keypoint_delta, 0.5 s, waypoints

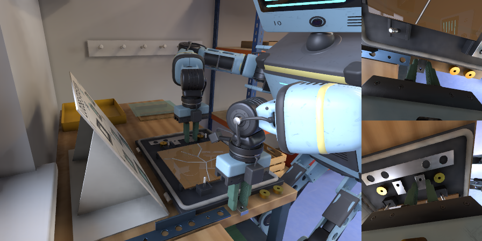R 40 341 737, 1 100 1, 91 -1 41, 21. L 136 356 424, -1 100 -1, 91 1 42, 21. Base. Camera 372, 0 35 94, 100 -1 0

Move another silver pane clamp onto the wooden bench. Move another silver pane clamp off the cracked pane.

R500501500491500496509500504 L500502500513500506486500494
